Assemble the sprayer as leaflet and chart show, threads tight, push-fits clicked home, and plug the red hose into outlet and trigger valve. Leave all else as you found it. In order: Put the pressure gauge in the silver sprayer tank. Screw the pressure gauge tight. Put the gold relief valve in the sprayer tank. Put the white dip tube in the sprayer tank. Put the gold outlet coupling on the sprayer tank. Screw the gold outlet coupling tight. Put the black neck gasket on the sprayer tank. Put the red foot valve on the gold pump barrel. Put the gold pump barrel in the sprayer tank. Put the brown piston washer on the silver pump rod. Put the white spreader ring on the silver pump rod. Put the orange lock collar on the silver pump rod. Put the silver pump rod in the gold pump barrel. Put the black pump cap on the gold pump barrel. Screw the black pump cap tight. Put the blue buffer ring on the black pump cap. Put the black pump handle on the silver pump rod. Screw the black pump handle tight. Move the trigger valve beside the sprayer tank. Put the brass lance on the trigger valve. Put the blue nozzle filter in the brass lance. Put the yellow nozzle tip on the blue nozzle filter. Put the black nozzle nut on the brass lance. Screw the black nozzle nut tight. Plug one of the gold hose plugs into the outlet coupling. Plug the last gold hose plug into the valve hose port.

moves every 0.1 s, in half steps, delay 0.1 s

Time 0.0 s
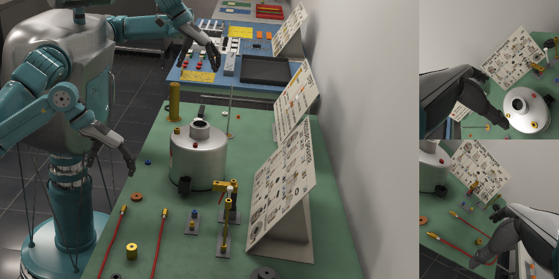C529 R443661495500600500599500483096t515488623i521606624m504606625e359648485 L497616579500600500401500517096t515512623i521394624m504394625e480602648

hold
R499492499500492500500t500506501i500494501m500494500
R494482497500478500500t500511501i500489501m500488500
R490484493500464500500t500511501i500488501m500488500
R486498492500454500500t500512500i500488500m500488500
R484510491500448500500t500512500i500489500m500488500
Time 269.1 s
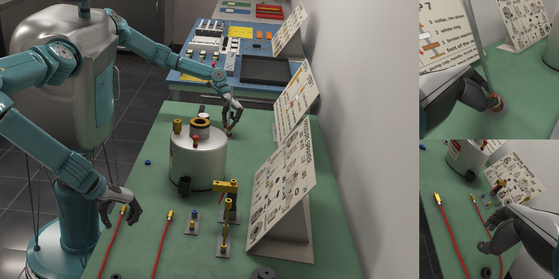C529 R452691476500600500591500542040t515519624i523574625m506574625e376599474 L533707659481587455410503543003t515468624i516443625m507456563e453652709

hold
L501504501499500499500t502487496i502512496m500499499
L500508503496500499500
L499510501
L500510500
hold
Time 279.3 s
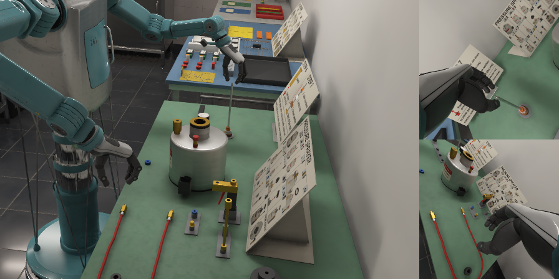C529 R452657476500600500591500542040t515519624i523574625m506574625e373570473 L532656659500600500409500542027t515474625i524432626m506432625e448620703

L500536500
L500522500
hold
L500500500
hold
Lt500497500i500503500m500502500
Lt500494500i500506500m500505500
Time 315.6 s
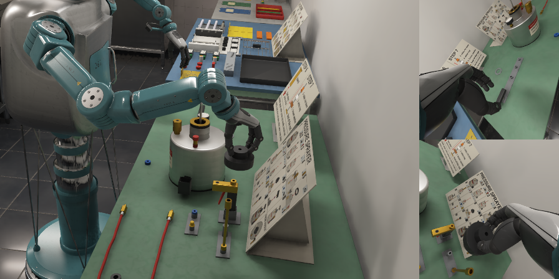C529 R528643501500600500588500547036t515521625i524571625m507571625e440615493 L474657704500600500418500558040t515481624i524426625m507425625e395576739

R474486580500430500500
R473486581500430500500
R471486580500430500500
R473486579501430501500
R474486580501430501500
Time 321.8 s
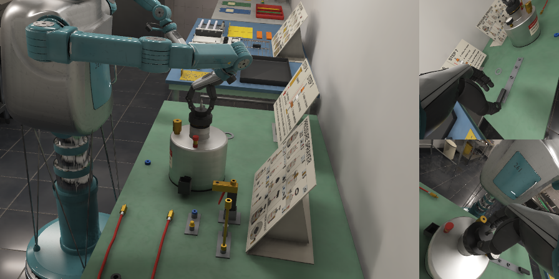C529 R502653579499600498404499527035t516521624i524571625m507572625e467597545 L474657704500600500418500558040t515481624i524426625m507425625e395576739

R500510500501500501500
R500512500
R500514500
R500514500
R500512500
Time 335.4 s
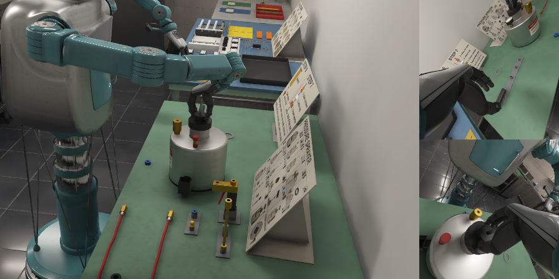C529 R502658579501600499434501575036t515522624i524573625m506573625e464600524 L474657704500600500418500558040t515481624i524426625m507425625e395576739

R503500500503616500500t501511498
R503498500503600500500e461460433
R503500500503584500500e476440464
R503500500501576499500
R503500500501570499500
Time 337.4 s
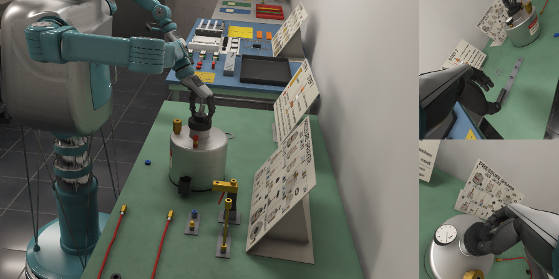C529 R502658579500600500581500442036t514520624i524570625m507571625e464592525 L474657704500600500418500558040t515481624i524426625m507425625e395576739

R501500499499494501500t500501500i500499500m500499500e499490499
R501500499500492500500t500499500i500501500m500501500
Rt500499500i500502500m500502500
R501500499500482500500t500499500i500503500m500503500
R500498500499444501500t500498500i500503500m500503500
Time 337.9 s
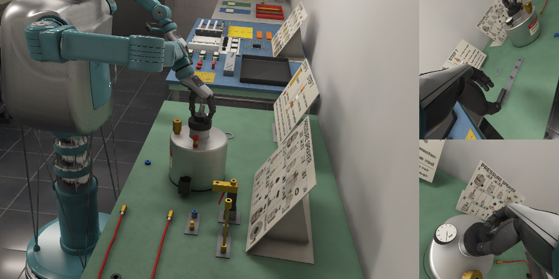C529 R502658579501600500583500445039t514518625i524571625m507572625e464590524 L474657704500600500418500558040t515481624i524426625m507425625e395576739

R499498499499410501500t500494500i500508500m500508500e469482425
R499498499501392501500t500493499i500508500m500508500
R499498499501388501500t500496500e455482419
R499498499500394500500t501499500i499503500m500502500
R499498501501404501500t501501500e472470463
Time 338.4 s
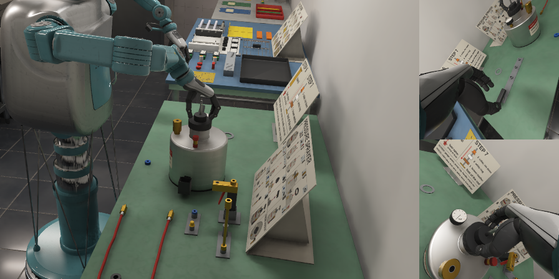C529 R502658579500600499598500519055t514511624i524580625m507581625e456587508 L474657704500600500418500558040t515481624i524426625m507425625e395576739

R499500501501418501500
R503498500503430500500t500501500
R503498500503438500500
R503498500501442499500e501528496
R500500500500436500500e501566490
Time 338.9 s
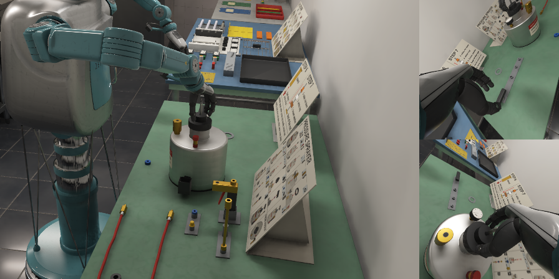C529 R502658579500600499560500580055t515512624i523581625m507581625e452582503 L474657704500600500418500558040t515481624i524426625m507425625e395576739

R500500500500428500500e504588498
R500500500501424501500e512584517
R500500500500412500500
R500502500499396499500
R500500500500386500500
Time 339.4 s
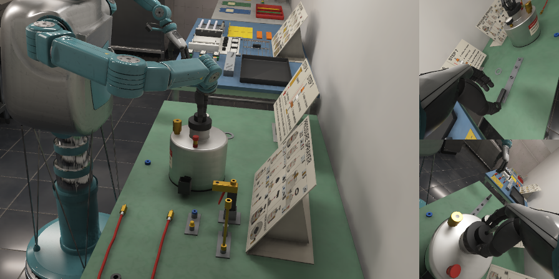C529 R502658578500600500498500600054t515512624i523581625m507581625e455600506 L474657704500600500418500558040t515481624i524426625m507425625e395576739

R499502501500384500500e549504614
R500504503499384499500e542486627
R501504501497386497500
R501500501496422499500
R500500500496468499500
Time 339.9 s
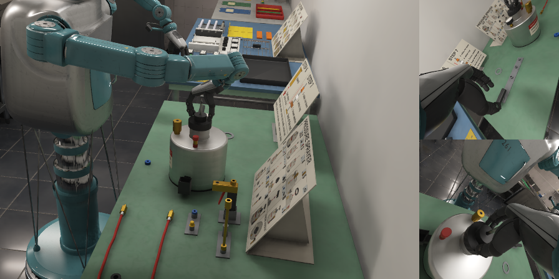C529 R502658579500600502412499547054t515512624i523581625m507581625e466602535 L474657704500600500418500558040t515481624i524426625m507425625e395576739

R501500496
hold
hold
hold
R500500500500504500500t500504500i500496500m500495500
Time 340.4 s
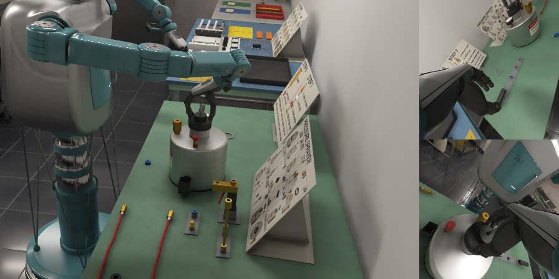C529 R502658579500600500406500535054t515512624i523581625m507581625e466601540 L474657704500600500418500558040t515481624i524426625m507425625e395576739

R500500500500506500500t500505500i500495500
R501500499500506500500t500505500i500495500m500495500
R500500500500504500500t500504500i500495500m500495500
R500500500t500504500i500495500m500495500
R500500500500502500500t500504500i500495500m500495500
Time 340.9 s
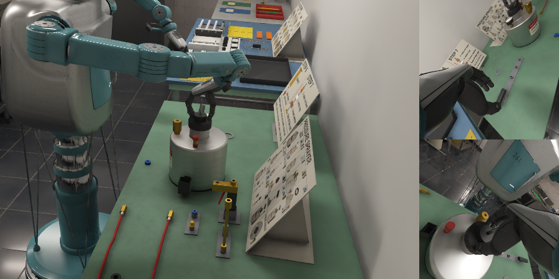C529 R502658579500600500408500538043t515517624i523576625m507575625e466602539 L474657704500600500418500558040t515481624i524426625m507425625e395576739

R500500500500504500500t500504500i500495500m500499500
Rt499500500i500499500m500499500
R501500499500502500500t501511498i500495499m500494498
R501500499500508500500t502522494i499489497m499488496
R501502501500542500500e494498453
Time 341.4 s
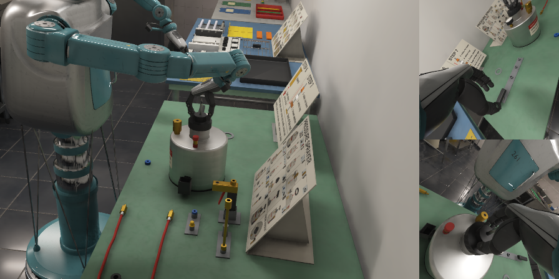C529 R502658579500600500408500540038t515520624i524572626m507573626e466602538 L474657704500600500418500558040t515481624i524426625m507425625e395576739

R501502501500578500500t502521494i498488497m499487496
R500500500500600500500t502524494i498487497m500486496
R501500501500612500500t502527492i498485496m500485495e458496384
R503500500501616499500t502530491i498484496m500483495
R503500500501614499500
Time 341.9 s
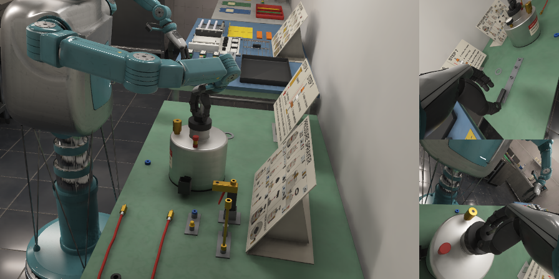C529 R502659579500600499455501590035t516522624i524571625m507572625e461601517 L474657704500600500418500558040t515481624i524426625m507425625e395576739

R503500500503600500500e464458436
R503502500503584500500
R504502498501574499500
R504504498501570499500
R503506500500568500500e494480495
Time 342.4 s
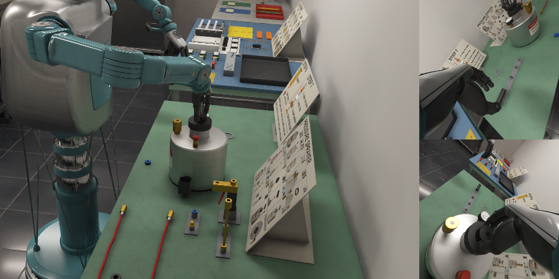C529 R502659579500600499539501592034t516521624i524570625m507571625e452591501 L474657704500600500418500558040t515481624i524426625m507425625e395576739

R503508500500566500500
R504508498500568500500t503531490
R504510498501568499500
R504510498501568499500
R504510498500568500500
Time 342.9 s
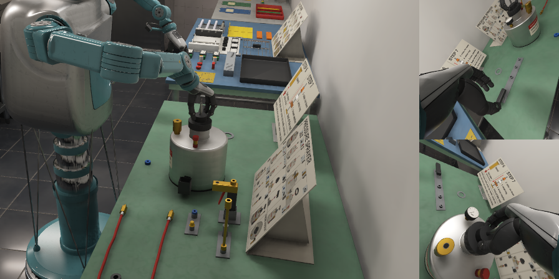C529 R502659579500600500585500553034t515521624i524570625m507571625e452590502 L474657704500600500418500558040t515481624i524426625m507425625e395576739

R504510498499568499500
R504510498499566499500e527512542
R503510497500566500500e528508549
R503510497499568501500t505532490m499485494
R503510497497568500500
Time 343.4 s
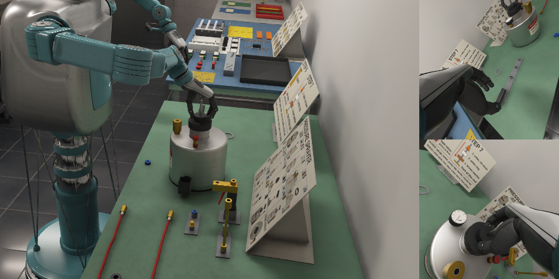C529 R502659579500600501600500495034t514521624i524569625m507571625e458594511 L474657704500600500418500558040t515481624i524426625m507425625e395576739

R503508497499568499500
R503508497499558499500
R503508497497532500500
Rt506532490
R503508497500502500500
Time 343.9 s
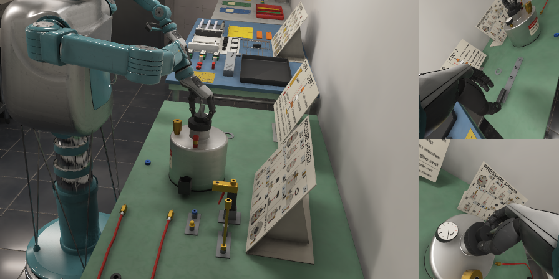C529 R502659579500600500585500447034t514521624i524569625m507570625e463597522 L474657704500600500418500558040t515481624i524426625m507425625e395576739

hold
hold
R501508499497496500500t503520495i498492498m499491497
R501508499497494500500t500503500i500499500m500498500e498494496
R503508497499494499500t500499500i500501500m500501500
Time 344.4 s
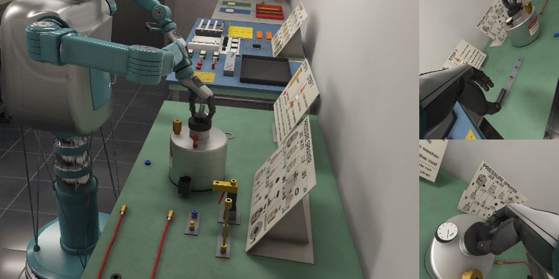C529 R502659579500600500585500448034t515521624i524569625m507570625e463597522 L474657704500600500418500558040t515481624i524426625m507425625e395576739

R501508499500490500500t500499500i500502500m501502500
R501504499500464500500t499499500i500502500m500503500
R500496497500434500500t499499500i500503500m500503500
R499494499500416500500t499495499i500507500m500507500e470478433
R499496499500408500500t499494499i500509500m500508500
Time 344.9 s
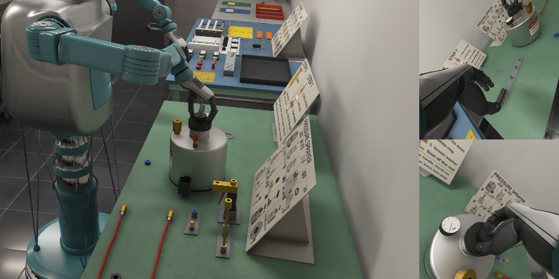C529 R502659579500600500596500472041t515516625i524572625m507573625e461596516 L474657704500600500418500558040t515481624i524426625m507425625e395576739

R500498500500404500500t500496500
R500498500500410500500e467484450
R501498499501444499500
R503498500
hold
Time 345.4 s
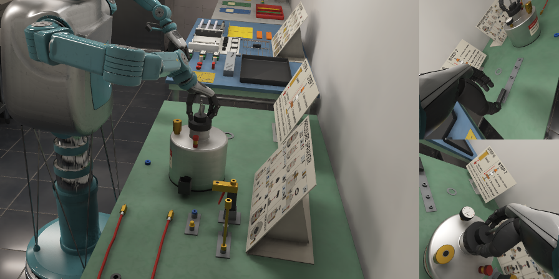C529 R502659579500600500589500545054t515512624i524581625m507581625e453591502 L474657704500600500418500558040t515481624i524426625m507425625e395576739

R500500500500500500500
Rt500505500i500497500m500497500
R500500500500504500500t500507500i500495500m500495500
R500500500500506500500m500495500
R500500500500506500500t500505500i500495500m500495500
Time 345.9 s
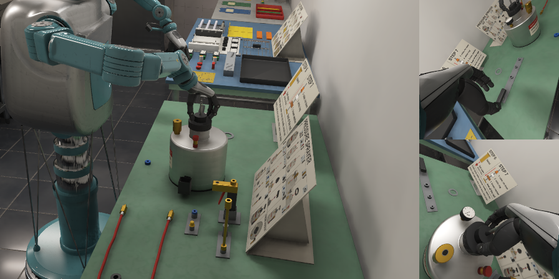C529 R502659579500600500590500544046t515517624i524577625m507578625e453592502 L474657704500600500418500558040t515481624i524426625m507425625e395576739

R500500500500504500500t500504500i500496500m500495500
Rt500499500i500496500m500495500
R500500500500502500500i500496500m500495500
Ri500496500m500495500
R500500500500502500500i500496500m500495500
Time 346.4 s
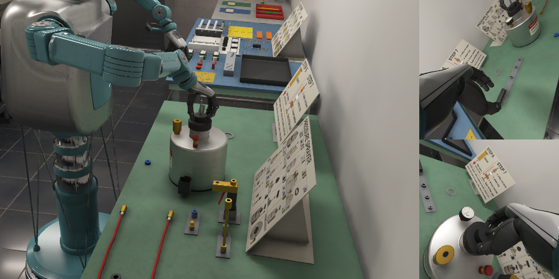C529 R502659579500600500591500542039t515517624i524571625m507571625e453592502 L474657704500600500418500558040t515481624i524426625m507425625e395576739

R500502500500504500500t501507499i499499500m500498499
R500502500500506500500t502519497i499493499m499493497
R497506500500516500500t503530493i498488497m499488495
R500508500500528500500t503531491i498486496m499486495
R500508500500540500500t503531490i498484495m500484494
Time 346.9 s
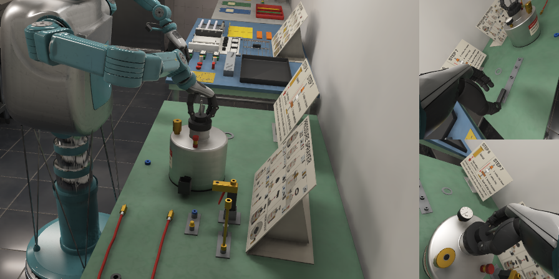C529 R502659579501600500594499533034t514521624i524570625m506569625e454593503 L474657704500600500418500558040t515481624i524426625m507425625e395576739

R500508500500548500500e521508533
R501508501499554501500t505531491e524506539
R500508500499554501500e524510542
R500508500500554500500e521512539
R500508500500550500500e520512540
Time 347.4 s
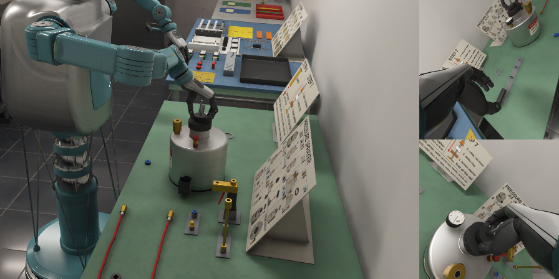C529 R502659579500600500599500489033t511520624i524568625m507568625e458594511 L474657704500600500418500558040t515481624i524426625m507425625e395576739

R500508500500532500500t510532490
R500508500500514500500
Rt514532490
hold
Rt512525494i498490497m498487496
Rt504508499i499496499m499496499
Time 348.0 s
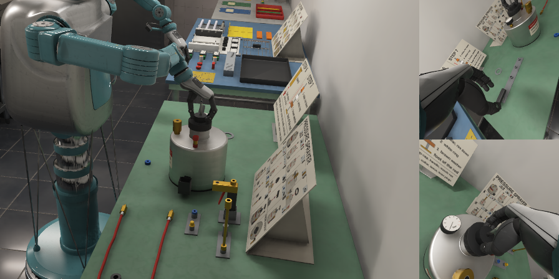C529 R502659579501600500596499471033t508520624i525568625m507569625e461596516 L474657704500600500418500558040t515481624i524426625m507425625e395576739

Rt500499500i500501500m500501500
Rt500499500i500501500m501501500
Rt501499500i500502500m501502500
Rt501498500i500502500m500502500
Rt502495500i500506500m500506500
Rt506491500i499511500m499512500
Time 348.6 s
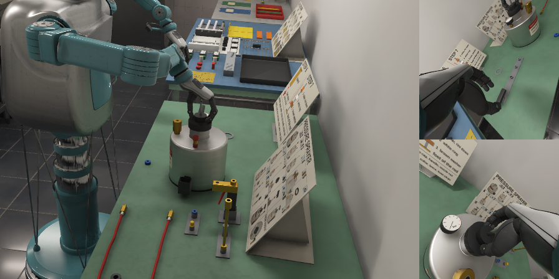C529 R502660579500600500595500470039t507518623i525571625m508572625e461596516 L474657704500600500418500558040t515481624i524426625m507425625e395576739

Rt508492501m499513500
Rt508494501i499506501m499511500
Rt507497501m499507500
Rt502501500
R501498499t499503500m500497501
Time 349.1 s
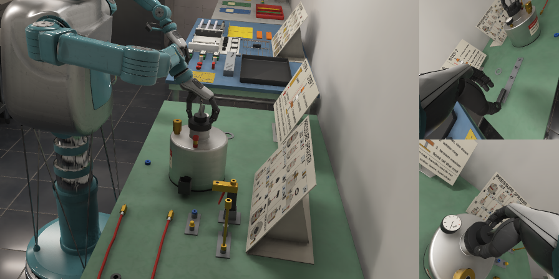C529 R502660579501600500595500470061t517508624i524581626m506587625e461596516 L474657704500600500418500558040t515481624i524426625m507425625e395576739

R501478499m500495501
R500456500t498502500
R499444501m500497500
R499444499
R500444500t500501500e497464497
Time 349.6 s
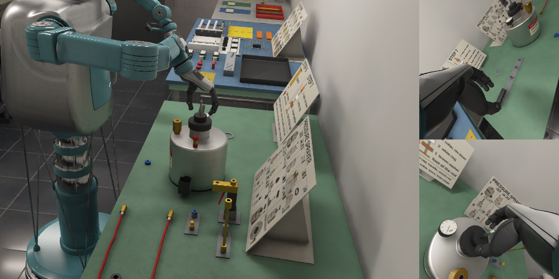C529 R502651579501600500595499470055t515511624i524581626m506582626e461592516 L474657704500600500418500558040t515481624i524426625m507425625e395576739

R500448500
R500466500
hold
hold
hold
R501476501
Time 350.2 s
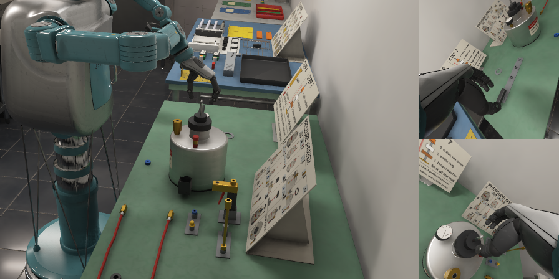C529 R502642579500600500595500470054t515512624i524581626m506581626e460586515 L474657704500600500418500558040t515481624i524426625m507425625e395576739

R500456500
R500464500
hold
hold
hold
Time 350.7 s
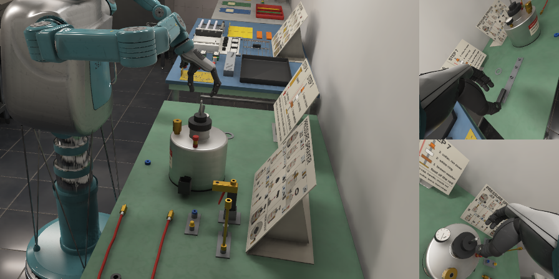C529 R502636579500600500595500470054t515512624i524581626m506581626e460583515 L474657704500600500418500558040t515481624i524426625m507425625e395576739

Rt500499500i500501500
Rt500494501i498507501m499489495
Rt500486501i495516500m499471479
Rt500480499i494521498m500465460
Rt500482498i494515498m501476457
Ri496509498m501490475
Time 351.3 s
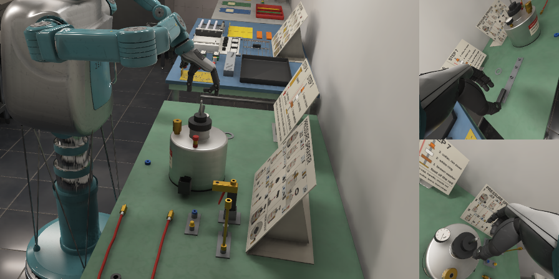C529 R502636579500600500595500470061t515499625i519597626m505553604e460583515 L474657704500600500418500558040t515481624i524426625m507425625e395576739

Rm501497491
Rm500500495
hold
R478502506503488500500t500509501i499495501
R437508518507464498500t500515501i499489501
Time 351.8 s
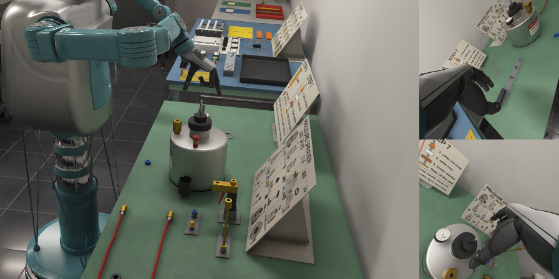C529 R502636579500600500595500470072t515488623i516606624m506543575e460583515 L474657704500600500418500558040t515481624i524426625m507425625e395576739

R425512531508448497500t500515501i500485501e480508462
R443514546510442498500t500512500i500486500e485510469
R466516556511442500500t500512500i500487500e492516485
R475516559511442500500t500514500i500487500
R473516555511442500500t500513500i500487500
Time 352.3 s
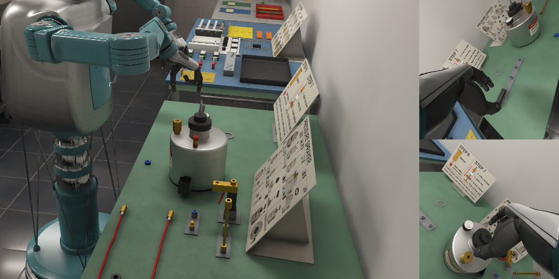C529 R488639588501600508599498513042t515508624i515586625m506544574e456586508 L474657704500600500418500558040t515481624i524426625m507425625e395576739

R468516549513444501500t500502500i500497500
R470530538511454502500t501512498i501488498m500500498
R475548523507468501500t500501500i500497500m501500500
R481566512504482501500t500503500m500500501e497540497
R484578502t500506499i500494499m500499500
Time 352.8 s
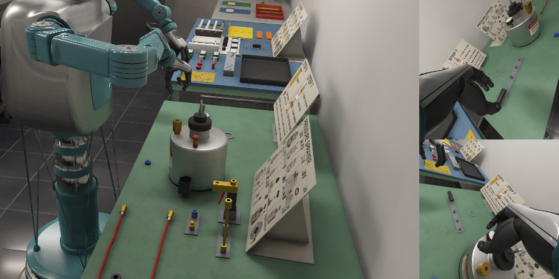C529 R480646600495599516584496554020t515523624i516571624m506544573e455594506 L474657704500600500418500558040t515481624i524426625m507425625e395576739

R483584495t501518496i502482496m500500497
R478586491t500503500i500498500m500501500
R473586488t499493502i499508502m500501501
R468586487t499489502e478558491
R461586486e476556488
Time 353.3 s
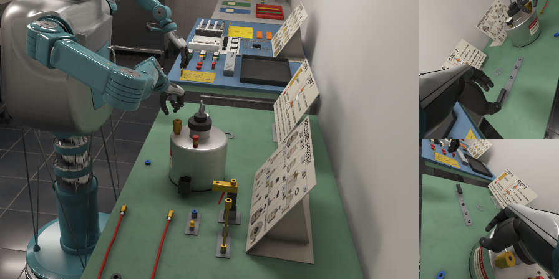C529 R475668599494598517582496557013t515528624i516567624m506544573e452609504 L474657704500600500418500558040t515481624i524426625m507425625e395576739

R454584482e468560487
R446584479e458562483
R438586475e451560482
R444586478e453556486
R464586486e462550497
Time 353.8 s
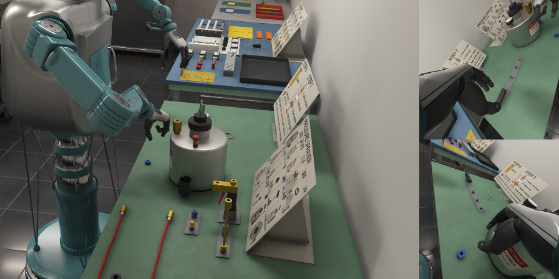C529 R462691594494598517582496557022t515522624i515572625m506544574e443625501 L474657704500600500418500558040t515481624i524426625m507425625e395576739

R484566493e476536505
R494532497
hold
hold
hold
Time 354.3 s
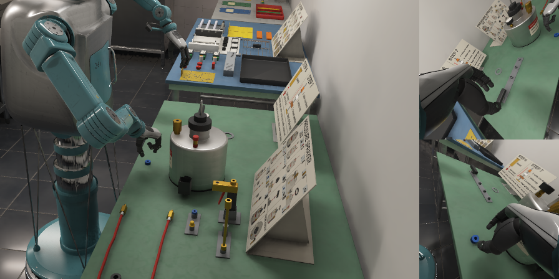C529 R456704591494598517582496557022t515522624i515572625m506544574e437633500 L474657704500600500418500558040t515481624i524426625m507425625e395576739

hold
R501500501
hold
R501498501
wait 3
R497528506
R495552511
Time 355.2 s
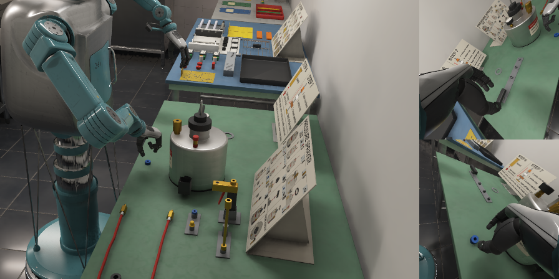C529 R457704592494598517582496557022t515522624i515572625m506544574e438633501 L474657704500600500418500558040t515481624i524426625m507425625e395576739

R495554511
R497542506
R499524501
hold
hold
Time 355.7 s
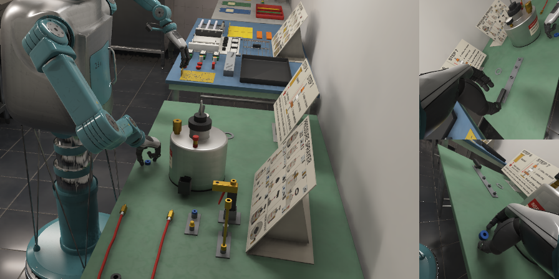C529 R456715594494598517582496557022t515522624i515572625m506544574e435640505 L474657704500600500418500558040t515481624i524426625m507425625e395576739

hold
hold
R499502501
R497502500
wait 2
Rt501499501
hold
Rt501504500i500495500
R500502500t501505500
Rt501505500i500494500
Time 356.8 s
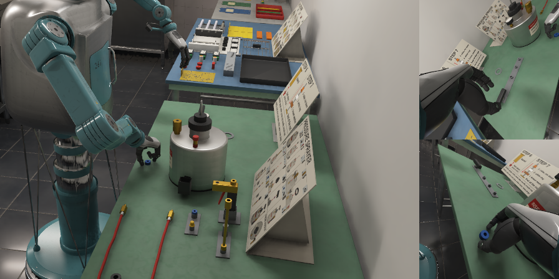C529 R456715594494598516582496557020t515523625i515572626m506544574e435640505 L474657704500600500418500558040t515481624i524426625m507425625e395576739

Rt500505500i500494500
Rt500505500i500494500
Rt500505500i500494500
Rt500505500i501494500
Rt500502499i500497499
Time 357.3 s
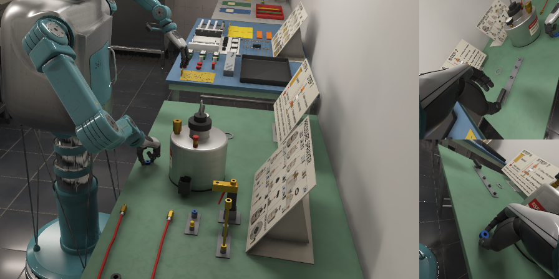C529 R456715594494598516582496557010t515529625i515563626m506544574e435640505 L474657704500600500418500558040t515481624i524426625m507425625e395576739

Rt500506498i501494498m500499499
Rt500508497i501492497m500500497
hold
Rt500509498m500500497
Rm500500497
